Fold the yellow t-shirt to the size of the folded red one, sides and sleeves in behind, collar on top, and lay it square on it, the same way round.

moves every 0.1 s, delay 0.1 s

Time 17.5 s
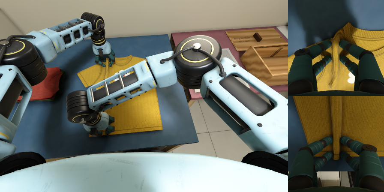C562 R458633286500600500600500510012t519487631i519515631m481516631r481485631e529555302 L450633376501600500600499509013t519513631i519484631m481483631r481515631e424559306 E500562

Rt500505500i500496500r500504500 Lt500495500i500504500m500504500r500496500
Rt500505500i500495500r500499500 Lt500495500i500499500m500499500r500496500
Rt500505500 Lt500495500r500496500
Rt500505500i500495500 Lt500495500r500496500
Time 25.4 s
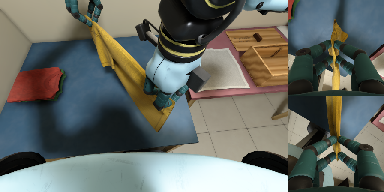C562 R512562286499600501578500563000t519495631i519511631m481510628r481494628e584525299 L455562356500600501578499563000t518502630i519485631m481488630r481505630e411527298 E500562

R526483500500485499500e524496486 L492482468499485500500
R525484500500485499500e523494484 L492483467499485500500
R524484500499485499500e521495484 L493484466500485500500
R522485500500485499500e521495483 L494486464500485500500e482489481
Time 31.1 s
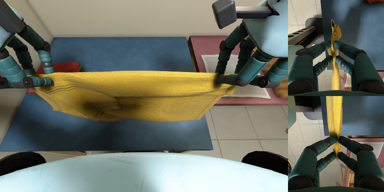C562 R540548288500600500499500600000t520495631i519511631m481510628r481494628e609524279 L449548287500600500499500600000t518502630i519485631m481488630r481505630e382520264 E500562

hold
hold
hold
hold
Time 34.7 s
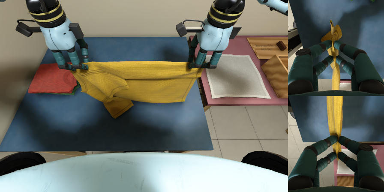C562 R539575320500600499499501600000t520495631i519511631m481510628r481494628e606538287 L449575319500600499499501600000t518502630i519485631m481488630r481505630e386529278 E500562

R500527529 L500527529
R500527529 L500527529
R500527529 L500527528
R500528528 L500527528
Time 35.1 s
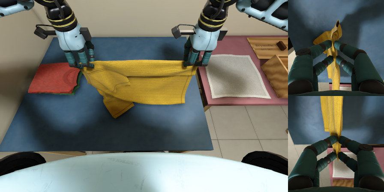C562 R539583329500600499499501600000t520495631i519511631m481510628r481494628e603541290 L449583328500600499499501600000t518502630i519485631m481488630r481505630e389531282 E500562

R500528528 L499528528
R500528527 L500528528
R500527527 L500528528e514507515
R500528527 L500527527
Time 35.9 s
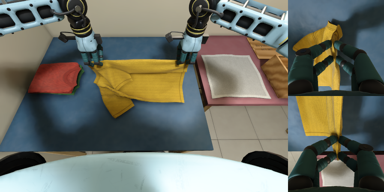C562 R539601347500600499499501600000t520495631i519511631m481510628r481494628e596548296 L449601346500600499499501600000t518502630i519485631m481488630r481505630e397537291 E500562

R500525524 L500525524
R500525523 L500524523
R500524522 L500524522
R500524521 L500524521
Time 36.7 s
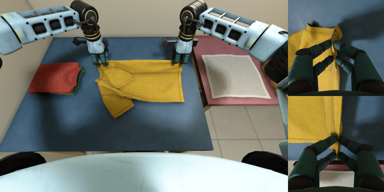C562 R539618362500600499499501600000t520495631i519511631m481510628r481494628e586554301 L449618362500600499499501600000t518502630i519485631m481488630r481505630e408545299 E500562

R500518516 L500519516
R500518515 L500518515
R500517514 L500517514
R500516513 L500515513
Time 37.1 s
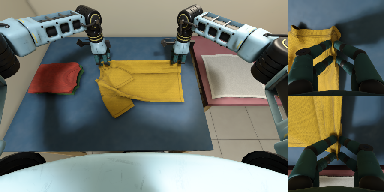C562 R539624368500600499499501600000t520495631i519511631m481510628r481494628e580557303 L449624367500600499499501600000t518502630i519485631m481488630r481505630e413550302 E500562

R500515512 L500514512
R500513511 L500513510
R500508507 L500509507
hold
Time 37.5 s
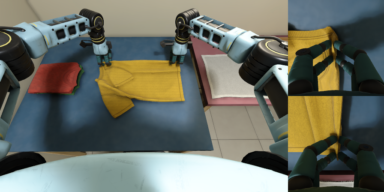C562 R539629372500600500499500600000t520495631i519511631m481510628r481494628e574560305 L448629372500600499499501600000t518502630i519485631m481488630r481505630e419553303 E500562

R501501500
hold
hold
L500499499501500500500
hold
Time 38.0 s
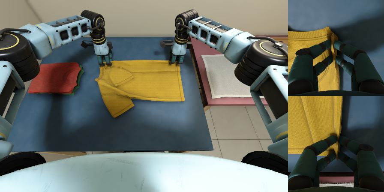C562 R539630373500600500499500600000t520495631i519511631m481510628r481494628e572560305 L449630373500600500499500600000t518502630i519485631m481488630r481505630e421554304 E500562

hold
hold
hold
R500499500i500456463m500464472 L500499500i500544466m500541468r500461465
R500500501t499521486i500466476m500473483r500525483 L500499501t501481486i500535477m500531479r500471478
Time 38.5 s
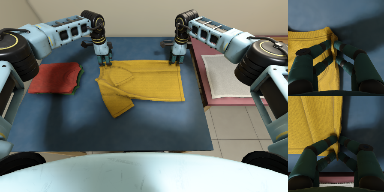C562 R539630373500600500499500600000t520495631i519511631m481510628r481494628e572560305 L449630373500600500499500600000t518502630i519485631m481488630r481505630e420554304 E500562

R500500502t499499496i500490493m500495497r500502497 L500500502t501504497i500512494m500508495r500496495
R500500503t499483500i500511500m500512503r500484503 L500500502t501520501i500493500m500490501r500517501
R500499503t499480500i500515500m500515503r500480503 L500500502t501522501i500488501m500486501r500521501
R500499503t499480502i500519502m500518504r500479504 L500499503t500521501i500484502m500484502r500522502
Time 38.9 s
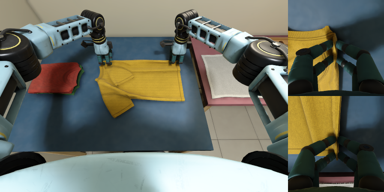C562 R539630374500600500499500600003t519491629i519510629m481511628r481492628e570560305 L449630374500600500499500600004t518508629i519488629m481488629r481508629e422555304 E500562

R500499502t499492501i500510501m500509502r500490502 L500499503t500508500i500491501m500491501r500511501
R500499502t500499500i500503500m500503500r500497500 L500499503i500497501m500497501r500503501
R500499502t500502500r500501500 L499499502t500498501
R500499503i500499500m500499500 L500499502i500501500m500501500r500498500
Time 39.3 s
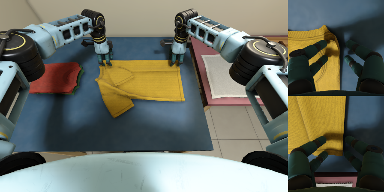C562 R539630376500600500499500600035t518474631i519525631m481525632r481474631e568560306 L449630375500600500499500600035t519526630i519475631m481475631r481526631e424555305 E500562

R500500503m500499500r500501500 L500500502m500501500
R500499502 L500499502
R500498502 L500498502
R500495501 L500495502
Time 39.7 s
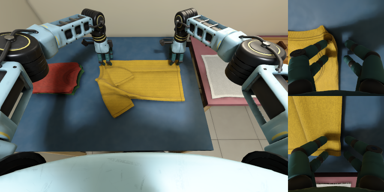C562 R539631377500600500499500600033t519475631i519525631m481525631r481475631e566561306 L448631376500600500499500600033t519525631i519476631m481475631r481525631e426556305 E500562

R500491501 L500491501
R500487500 L500487500
R501483499 L500483499
R501480497 L500480497
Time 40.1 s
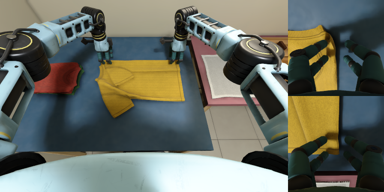C562 R539629378500600500499500600033t519475631i519525631m481524631r481475631e564560306 L448629377500600500499500600033t519525631i519476631m481476631r481524631e427555305 E500562

R501476496 L500476496
R500474494 L500474495
R500472493 L500472493
R500471492 L500471492
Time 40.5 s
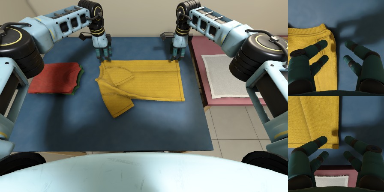C562 R539622378500600500499500600033t519475631i519525631m481524631r481475631e568557306 L448622377500600501499499600033t519525631i519476631m481476631r481524631e424552305 E500562

R501473492 L500472492
R501475492 L500476492
R500483494 L500483494
R500490496
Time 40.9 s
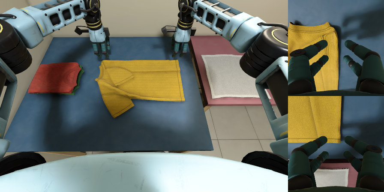C562 R539614376500600500499500600033t519475631i519525631m481524631r481475631e572553306 L448614375500600501499499600033t519525631i519476631m481476631r481524631e420547304 E500562

hold
hold
hold
R500499491t500504500i500495500m500495500r500505500 L503498489t500496500i500503500m500504500r500496500
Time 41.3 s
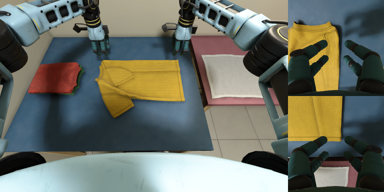C562 R539611375500600500499500600033t519475631i519525631m481524631r481475631e573552306 L448612375500600500499500600033t519525631i519476631m481476631r481524631e419546304 E500562

R500498482 L506497478t500492498i500510498m500510498r500490498
R500497474t500502500i500498500m500499500r500502500 L508495467t500497499i500503500m500503500r500497500
R501497468t500507498i500489497m500489497r500511497 L510495460t500492498i500512497m500512497r500488497
R500497465t500501500i500499500m500499500r500501500 L512495456t500502501i500498501m500498501r500502501e474488487
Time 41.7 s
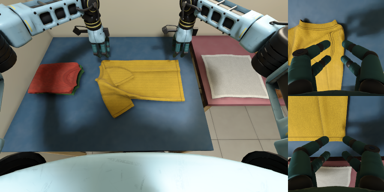C562 R539611370500600500499500600026t519479631i519521631m481521631r481479631e578552304 L450611368500600501499499600022t519519630i519481630m481481630r481519630e414544302 E500562

R500498462t500507498i500489497m500488496r500511497e529496488 L513496452
R500499460t500498501i500503501m500503501r500497501 L514497449499500500500
R500500458 L515498446
R500501457 L516500444
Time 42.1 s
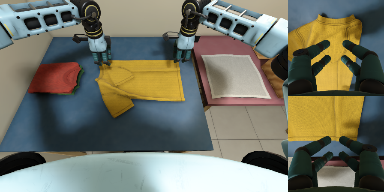C562 R539611359500600501499499600016t519483630i519515630m481515630r481485630e588551301 L454610354500600501499499600024t519521631i519480631m481480631r481520631e405540297 E500562

R500502457 L516501443
R500504457 L516503444
R500505458 L515505445
R500507460 L515507447
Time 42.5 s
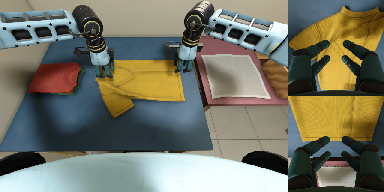C562 R539612346500600501499499600023t519480631i519519631m481519631r481481631e596551296 L459610338500600501499499600025t519521631i519480631m481480631r481520631e399539293 E500562

R500508462 L514508450
R500509464 L514510453
R500510467 L513511456
R500510470 L512512459e499502500
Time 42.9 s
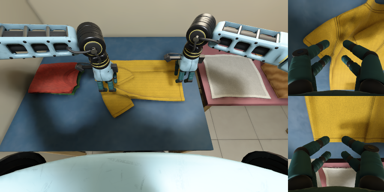C562 R539614335500600501499499600023t519480631i519519631m481519631r481481631e601552292 L463613323500600501499499600025t519521631i519480631m481480631r481520631e396539291 E500562

R500510473 L511512462e503500502
R500510476 L510513467e503502503
R500510479 L509512471
R500510482 L507512475
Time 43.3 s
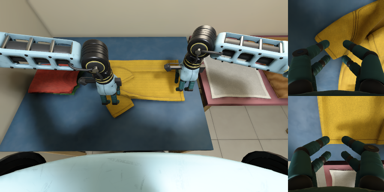C562 R539617327500600501499499600023t519480631i519519631m481519631r481481631e605553289 L467617311500600501499499600025t519521631i519480631m481480631r481520631e396540291 E500562

R500509485 L506510479
R500506490 L504507485
hold
hold
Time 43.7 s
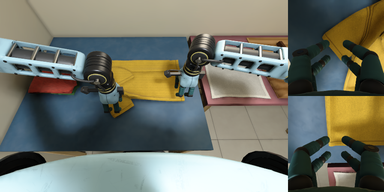C562 R539620323500600500499500600023t519480631i519519631m481519631r481481631e606554287 L469620305500600500499500600025t519521631i519480631m481480631r481520631e397541292 E500562

R500500498
L500500499
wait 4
L499500500
hold
hold
hold
R500503499 L500504499
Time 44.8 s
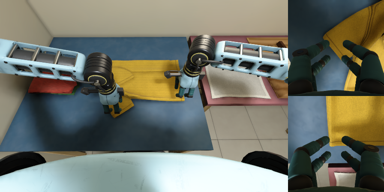C562 R539620322500600500499500600023t519480631i519519631m481519631r481481631e606554287 L469621305500600500499500600025t519521631i519480631m481480631r481520631e397542292 E500562

R500506499 L500507500
R500511499 L501511500
R500513499 L501513501
R500515499 L501515501
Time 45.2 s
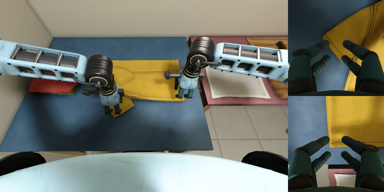C562 R539623322500600500499500600023t519480631i519519631m481519631r481481631e606555287 L469623305500600500499500600025t519521631i519480631m481480631r481520631e398543293 E500562

R500516499 L500517501
R500517499 L500517500
R500517499 L500517500
R499516499 L500516500
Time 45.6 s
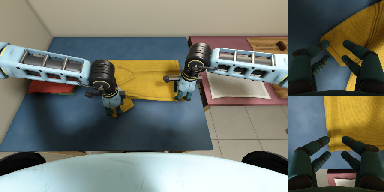C562 R539628322500600500499500600023t519480631i519519631m481519631r481481631e606557287 L469628306500600500499500600025t519521631i519480631m481480631r481520631e399545294 E500562

R500515499 L500514500
R500512499 L500512500
R500510499 L500510499
L500507499
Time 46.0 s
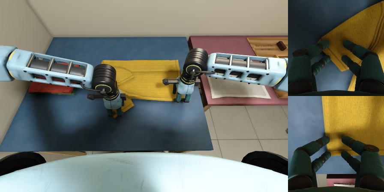C562 R539632322500600500499500600023t519480631i519519631m481519631r481481631e605559288 L469633306500600500499500600025t519521631i519480631m481480631r481520631e400548295 E500562

hold
Lm500499500r500501500
Rm500501500
Ri500501500
Ri500501501m500501501
Rt500504501i500497501m500497501r500504501 Lt500495500i500504500m500504500r500496500
Rt500504500
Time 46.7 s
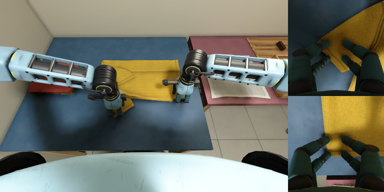C562 R541633320500600501500499600023t519480631i519519631m481519630r481481631e607560285 L471633304500600500500500600025t519521631i519480631m481480631r481520631e402548294 E500562

Rt500505500i500496500m500496500r500504500
Rt500506500i500495500m500495500r500506500 Lt500495500i500504500m500504500r500496500
Ri500495500m500495500r500506500 Lm500504500r500496500
Rt500505500i500495500m500495500 Lt500496500i500504500
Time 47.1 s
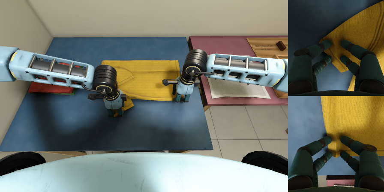C562 R541633320500600501500499600014t519485631i519516631m481516631r481485631e607560285 L471633305500600501500499600017t519516631i519483630m481484631r481517631e402548294 E500562

Rt500506500i500495500m500495500r500505500 Lt500496501i500503501m500504501r500496501
Rt500506500i500495500m500495500r500506500 Lt500496501i500503501r500496501
Rt500506500i500495500m500495500r500506500 Lt500496500i500503500m500504500r500496500
Rt500506500i500495500m500495500r500506500 Lt500495500i500504500m500505500r500495500
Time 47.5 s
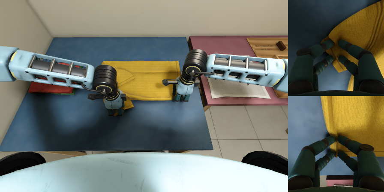C562 R541633320500600501500499600003t519492632i519511631m481511631r481491631e607560285 L471633305500600501500499600009t519512631i519487631m481488631r481513631e402548294 E500562

Rt500506500i500494500m500495500r500506500 Lt500495500i500505500m500505500r500495500
Rt500502499i500498499m500494500r500507499 Lt500495500m500505500r500495500
Rt500510495i500488494m500489495r500512494 Lt500495500i500504500m500505500r500495500
R500504500t500523487i500469481m500470482r500530480 Lt500500499i500505500m500506500r500494500
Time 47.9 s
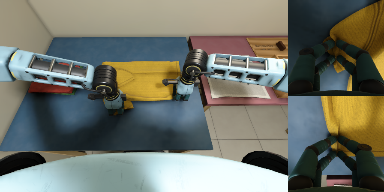C562 R541633320500600501500499600001t519494633i519511633m481510632r481494633e607560285 L471633305500600501500499600001t519507631i519490631m481491631r481509631e402548294 E500562

Rt500532478i500456466m500457465r500543463 Lt500501499i500501499m500507499r500499499
Rt500535474i500453459m500454459r500545457 Lt500486493i500519490m500520489r500480489
Lt500474485i500534476m500535474r500464474
Lt500467477i500543462m500544459r500454459
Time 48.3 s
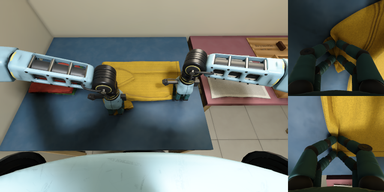C562 R541633321500600501500499600000t519495632i519510632m481509632r481494632e607560286 L471633305501600501500499600000t519506631i519491631m481493632r481509632e402548294 E500562

hold
hold
Lr500455460
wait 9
R500501499 L499501500
R500500499 L499498500
R500497500 L499495501
R500495500 L500490501
R500492500 L500486502
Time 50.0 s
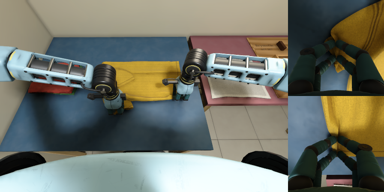C562 R539632323500600500499500600000t519495632i519510632m481509632r481494632e605559288 L469632307500600500499500600000t519506631i519491631m481493632r481509632e399548295 E500562

R500490500 L500484502e499490499
R500490501e499493502 L500483504e500488499
R500490502 L500482505
R500491503 L500482506
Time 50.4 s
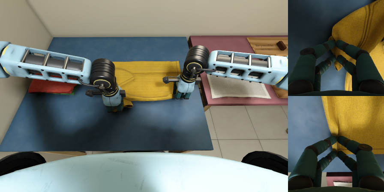C562 R539629323500600500499500600000t519495632i519510632m481509632r481494632e605558288 L469627307500600500499500600000t519506631i519491631m481493632r481509632e399545294 E500562

R500492503 L500483507
R500493503 L500485507
R500494502 L500487506
L500491504
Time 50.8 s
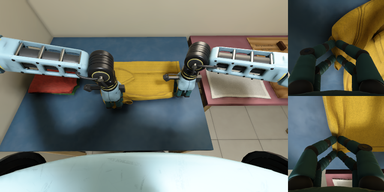C562 R539627324500600500499500600000t519495632i519510632m481509632r481494632e605556288 L469622310500600500499500600000t519506631i519492631m481493632r481509632e399542294 E500562

hold
R500499500
hold
hold
hold
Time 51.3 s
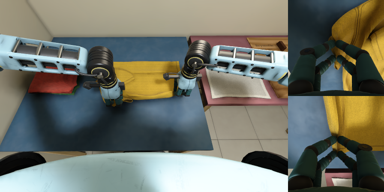C562 R539626325500600500499500600000t519495632i519510632m481509632r481494632e605556288 L469620311500600500499500600000t519506631i519492631m481493632r481509632e399541293 E500562

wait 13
R500499500 L499496503
R500499501 L499493507
R500498502 L499489512
R500497503 L499486515
R500497504 L499483518
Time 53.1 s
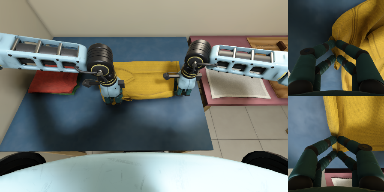C562 R539626325500600500499500600000t519495632i519510632m481509632r481494632e605556289 L469619312500600500499500600000t519506631i519492631m481493632r481509632e399541293 E500562

R500497505 L498481519
R499496505 L498480521
R499496506 L498479522m500543460
R500496506 L497478524
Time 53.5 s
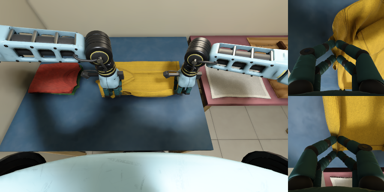C562 R539626327500600500499500600000t519495632i519510632m481509632r481494632e604556289 L468614318500600500499500600000t519506631i519491631m481494632r481509632e399539293 E500562

R500496506 L497477524
R500496506 L497477524
R500496506 L497477523
R500496505 L498478523
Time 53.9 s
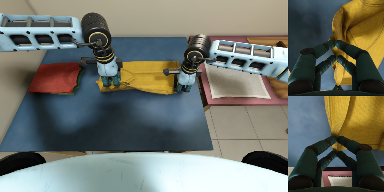C562 R539624329500600500499500600000t518495632i519510632m481509632r481494632e604555290 L468607326500600500499500600000t519506631i519491631m481494632r481509632e400537294 E500562

R500496505 L498479522
R500496504 L498480520
R500497504 L498482518
R500497504 L498484516
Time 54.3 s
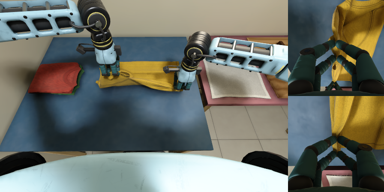C562 R539623331500600500499500600000t518495632i519510632m481509632r481494632e603555290 L467600333500600500499500600000t519506631i519491631m481494632r481509632e402535294 E500562

L499487513
R500498502 L499491509
hold
hold
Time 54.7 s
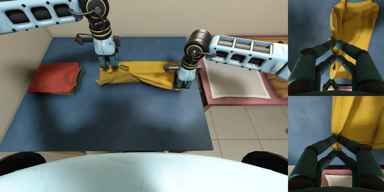C562 R539623332500600500499500600000t518495632i519510632m481509632r481494632e603555291 L467596338500600500499500600000t519506631i519491631m481494632r481509632e403534295 E500562

hold
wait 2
R500501498 L500502496
R500502497 L500505493
R500503496 L499509490
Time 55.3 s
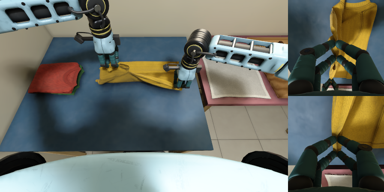C562 R539623332500600500499500600000t518495632i519510632m481509632r481494632e602555291 L466596339500600500499500600000t519506631i519491631m481494632r481509632e403534295 E500562

R500503495 L499512488
R500504494 L499514486e496502498
R500504494 L500516484
R500505493 L500517483
